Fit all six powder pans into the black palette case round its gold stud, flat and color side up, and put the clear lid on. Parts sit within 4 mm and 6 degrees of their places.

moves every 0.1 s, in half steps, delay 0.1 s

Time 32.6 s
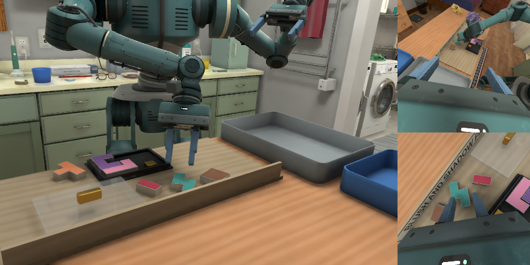C519 R490573408495582443400499508039e420507442 L546506488446552434422498563110e575528579

hold
hold
R500514500501502502500
R500528500
R500534500
R501532502
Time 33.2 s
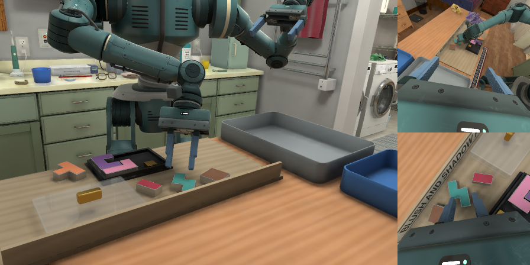C519 R490577408494582443400499509039e421508442 L546506488446552434422498563110e575528579

R499524503
R499514503500500500481
R500506500
R501502497
hold
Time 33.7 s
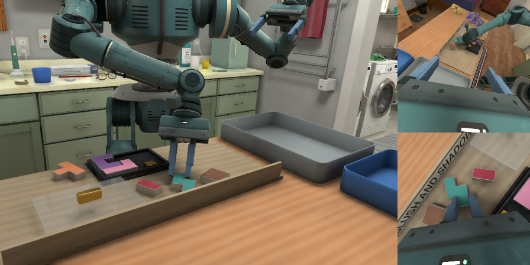C519 R490581408494582443400499509024e422511443 L546506488446552434422498563110e575528579

hold
hold
R500490500500500500494e497488497
R498478501e499480494
R492460506500504500500
R483450512500512500500
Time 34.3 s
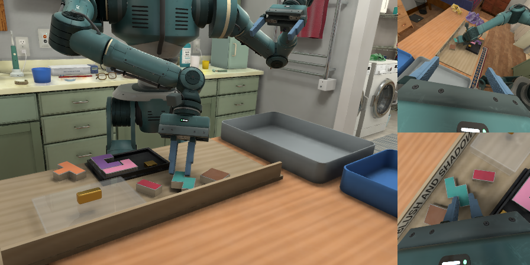C519 R490579408494582443400499508024e421509443 L546506487446552434422498563110e575528579

R470454522500520500500
R459468531500528500500
R451484537501534502500
R449494538500536500500
R447502539500536500500
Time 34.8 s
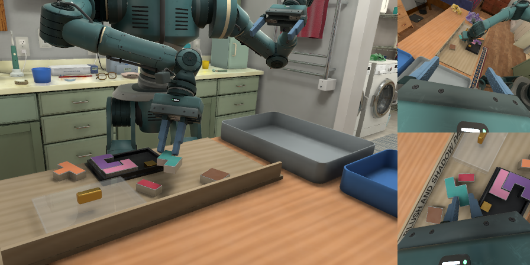C519 R480569415481582446405499531024e416506441 L546506488446552434422498563110e576528579

R447502539503536501500
R450500540503536501500e482504499
R448500540500536500500e488490497
R448502540498536501500e485484496
R449502538501534502500e485484496
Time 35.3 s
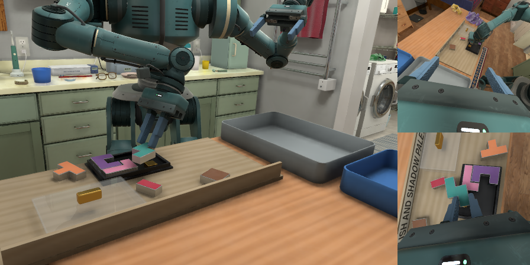C519 R466570425466582455420499560024e412505440 L546506487446552434422498563110e575528579

R451512537503534501500e484496498
R454518535500532500500
R465518529500526500500
R478514519500516500500
R491508508500508500500
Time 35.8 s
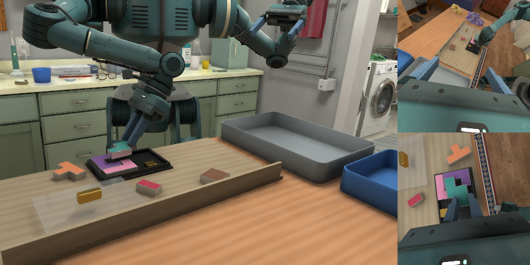C519 R455573433455583466438499578024e408507440 L546506487446552434422498563110e575528579

hold
hold
hold
R500504500501498502500
R502508499
R502510499
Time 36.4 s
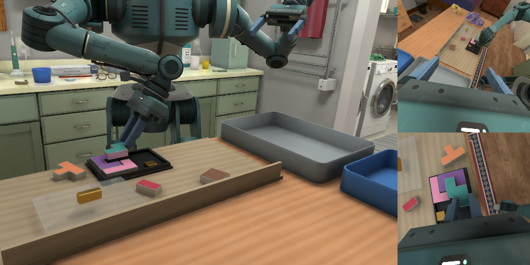C519 R454574434454582467440499580024e407508441 L546506488446552434422498563110e575528579

R500510500
R500512500
R500516500
R500516500498500501500
R497516499
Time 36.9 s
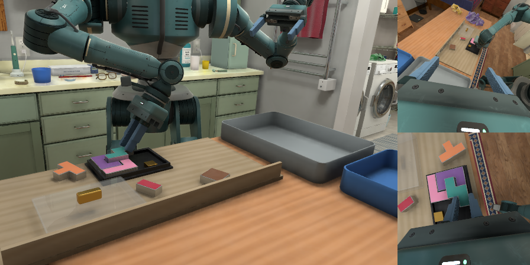C519 R454577434454582467440498580024e408509441 L546506488446552434422498563110e575528579

R498510501
R500504500
hold
R500500500
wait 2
R500500500
R500500500500500500510
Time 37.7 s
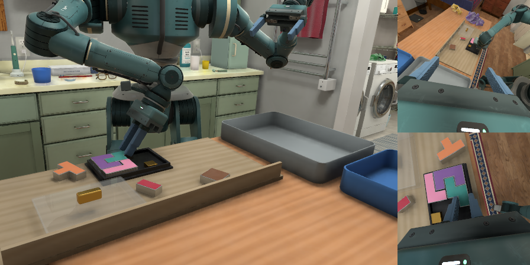C519 R454580434453582467440499580024e408511441 L546506488446552434422498563110e575528579

R500500500500500500507
hold
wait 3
R500492500
R499480498
R489462490500496500500
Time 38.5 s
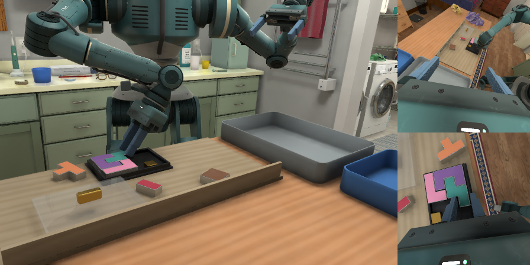C519 R454579434453582467440499580031e408510441 L546506487446552434422498563110e575528579

R475452478500492500508
R453460457502488499500
R437476442501482497500
R424490431499478498500
R421500430499476498500
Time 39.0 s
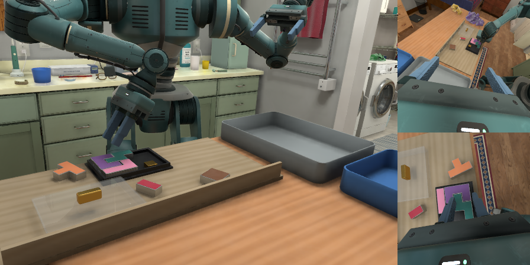C519 R445570426457583463433499574039e396503440 L546506488446552434422498563110e575528579

R423510429500478500500e419474518
R429516433500480500500
R447516449500484500500
R464512468500490500500
R483506486500494500500
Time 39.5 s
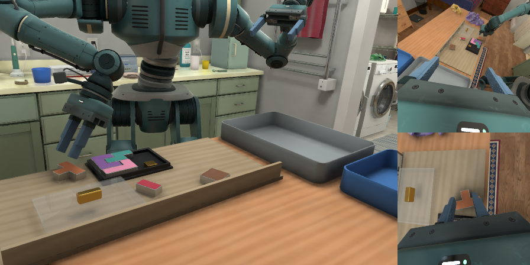C519 R427572409465583456420499561039e376498445 L546506487446552434422498563110e575528579

hold
hold
hold
R502514499499502498500
R502528499
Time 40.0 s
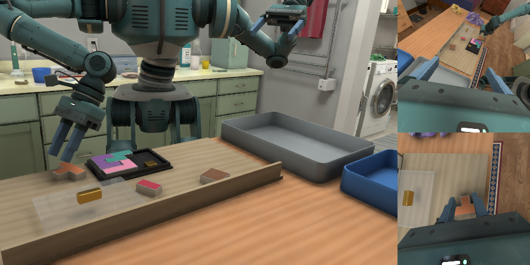C519 R424573407467583455419499559039e374498446 L546506488446552434422498563110e575528579

R500532500
R501528502
R501520502
R503514501500500500481
R500508500
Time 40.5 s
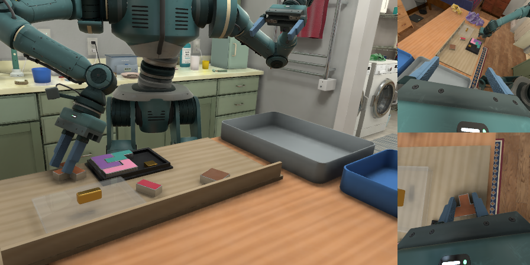C519 R425580407467583455419500559039e376501446 L546506488446552434422498563110e575528579

R499502498
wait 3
R500500500500500500494
hold
hold
R500490500
R501478502
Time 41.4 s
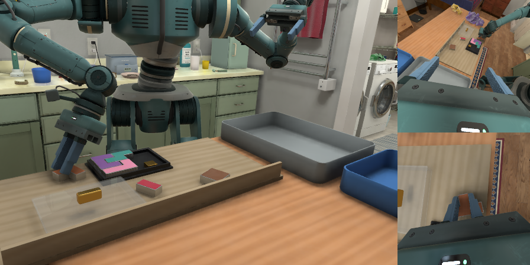C519 R425581407467583455419500559024e376502446 L546506487446552434422498563110e575528579

R503460503500496500500
R506448504500488500500
R512452503500478500500e486470504
R518468505500468500500e483472505
R521486508500462500500
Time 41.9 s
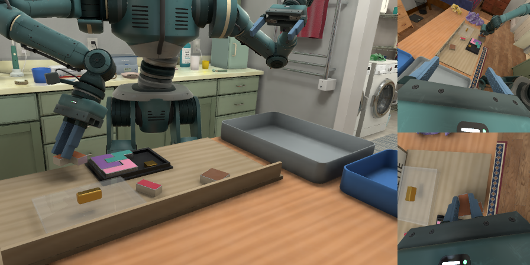C519 R426571408471583453415500552024e373497446 L546506488446552434422498563110e575528579

R521496508500460500500
R523500507500460500500
R523500507500462500500
R522500510500462500500
R522500510500460500500e486490508
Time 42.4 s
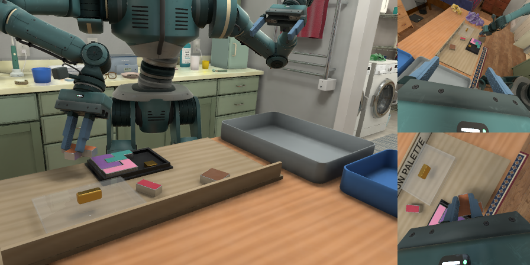C519 R432569410491583446401499516024e367494449 L546506487446552434422498563110e576528579

R521500508500460500500
R524498509499460498500
R524500509499460498500
R522500510500460500500
R522500510500462500500
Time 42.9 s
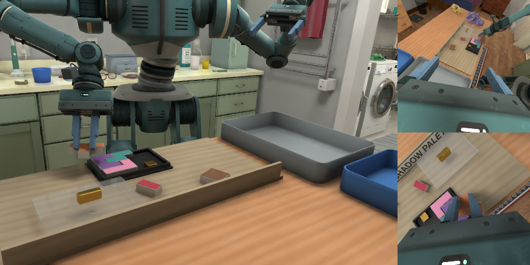C519 R438569412510583446402500483024e364493451 L546506487446552434422498563110e575528579

R522498510500462500500e490490507
R522500510500460500500e493486503
R522498510500460500500e494486507
R522500510500460500500e495488504
R522498510499460498500e497486503
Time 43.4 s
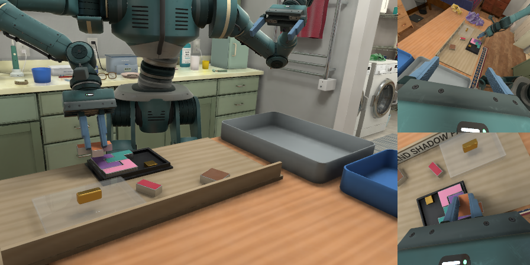C519 R443570415528584453414500449024e361490453 L546506488446552434422498563110e575528579

R523500512499460498500e499492503
R523500512500462500500e495498502
R523500512498462501500
R522498510498460501500e505496498
R521500513500460500500e505496496 Le500502500
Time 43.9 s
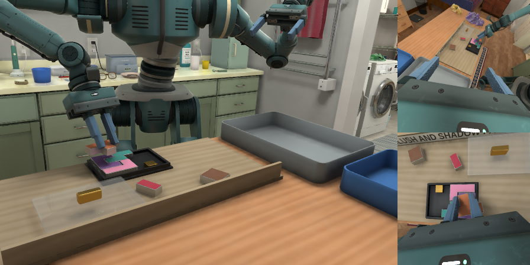C519 R449569418543583465438500422024e361488453 L546506487446552434422498563110e575528579

R520498511500460500500e503496497
R521498513500460500500e508500494 Le496496502
R521502513498460501500
R523500512498460501500
R521498513500460500500
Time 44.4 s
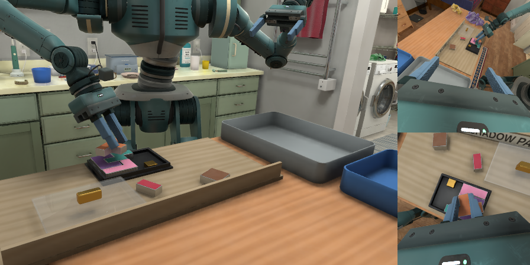C519 R455570421553583483470500405024e363488452 L546506488446552434422498563110e575528579

R519500513500460500500
R519500513500460500500
R520500511498458501500
R518500512498458501500
R519500513500460500500
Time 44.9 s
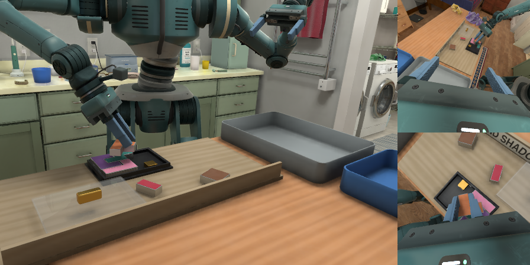C519 R460570424555583503506500400024e367491449 L546506487446552434422498563110e575528579

R519500513500460500500
R519502513500460500500
R518504512497460499500
R518510512497462499500
R517518510500464500500
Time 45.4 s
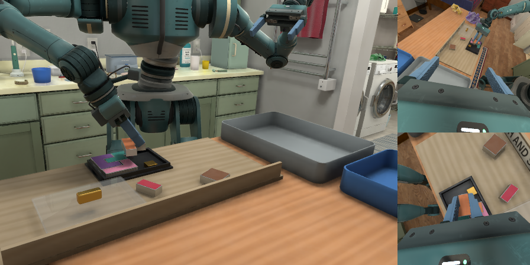C519 R465570428551583523541500409024e374496446 L546506487446552434422498563110e575528579

R512518508500474500500
R507514506500484500500
R503508501500492500500
hold
R500500500
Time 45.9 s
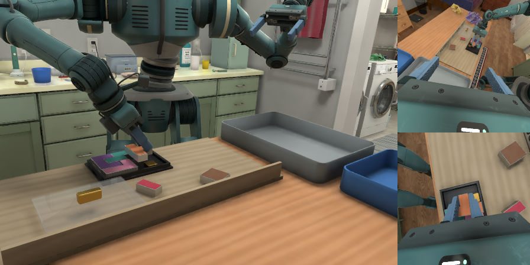C519 R468574430545583533560500420024e380500444 L546506488446552434422498563110e575528579

hold
hold
R500504500499498503500
R499508498500498504500
R499510498
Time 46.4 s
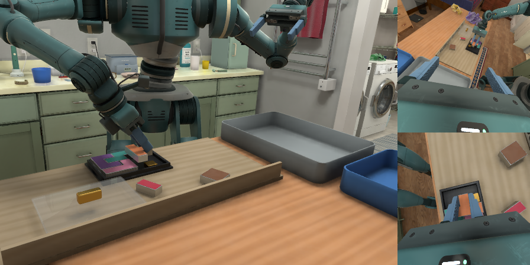C519 R468574430544583533560500420024e381500443 L546506488446552434422498563110e575528579

R500512500501500502500
R500516500e507500497
R500518500
R499516498
R499514498
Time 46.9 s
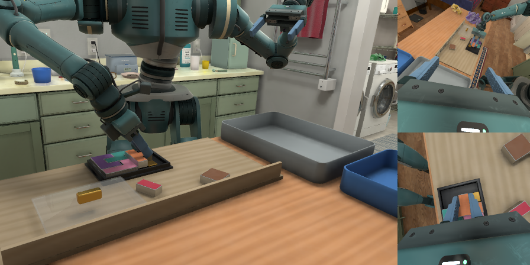C519 R468578430543584534560501420024e383501443 L546506488446552434422498563110e576528579

R499508498
R500504500
R500502500
hold
hold
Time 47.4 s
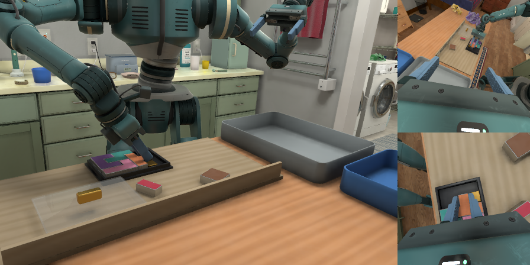C519 R468580430543584534560501420024e383502443 L546506488446552434422498563110e576528579

R500500500500500500510
R500500500500500500507
hold
hold
hold
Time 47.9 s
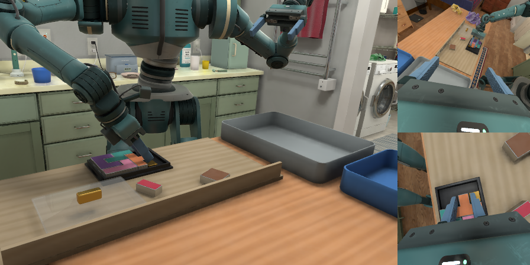C519 R468580429543584534560501420031e383502443 L546506488446552434422498563110e576528579

hold
R500490500
R500478500
R507462497500506500500
R515454495500512500534
R530460489500522500500
R541474484501532497500
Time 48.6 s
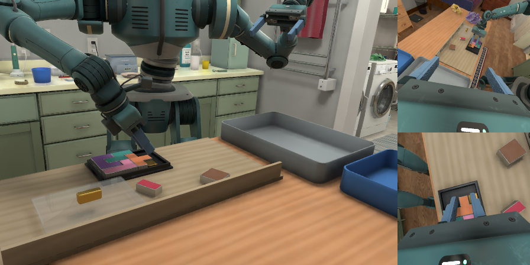C519 R469573429544584532557501418031e382498443 L546506488446552434422498563110e576528579

R548490481501536497500
R550498480502538499500
R552500479502540499500
R550498480499540498500
R549498478499538498500
